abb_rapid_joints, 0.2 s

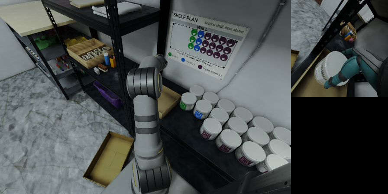R joints 36 32 -24 88 55 47 -78, 432 -370 698, 0 0 -100, 98 -17 0, 81, tips 14 -11 103, 18 92 102, 3 88 106. Torso joints 272. Base. Head -48 47. Camera -6 99 1245, 46 -51 -73, -74 -67 0
MoveAbsJ [36.1,32.4,-23.7,87.6,55.3,46.8,-77.6], vmax, fine, tool0;
g_MoveTo 80.6;
Set_thumb [13.7,-11.3,102.7];
Set_index [17.7,92.5,102.5];
Set_middle [3.1,88.5,105.7];
Set_torso [272.3];
Set_base [0.0,0.0,0.0];
Set_head [-47.6,46.7];

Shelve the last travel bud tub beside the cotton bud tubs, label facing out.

MoveAbsJ [36.6,28.8,-25.1,92.0,56.0,50.4,-84.6], vmax, fine, tool0;
g_MoveTo 73.8;
Set_thumb [10.7,0.7,104.7];
Set_index [16.8,80.9,105.8];
Set_middle [4.1,78.4,106.4];
